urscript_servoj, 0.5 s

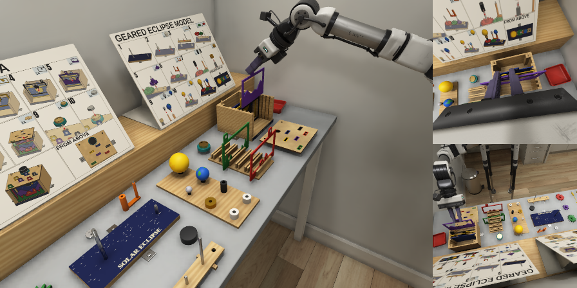R joints 71 83 -74 92 -104 65 11, 874 -223 982, 66 11 -74, 16 -99 -1, 19. Torso joints 605. Base. Camera 348 462 1260, 60 -58 -55, -71 -70 -4
servoj([1.2397, 1.4447, -1.2858, 1.6092, -1.8146, 1.1353, 0.1869])
rq_move(211)
set_torso([0.605])
set_base([0.000, 0.000, 0.0000])

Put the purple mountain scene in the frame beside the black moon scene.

servoj([1.2437, 1.4348, -1.2923, 1.5959, -1.8177, 1.1248, 0.1682])
rq_move(255)
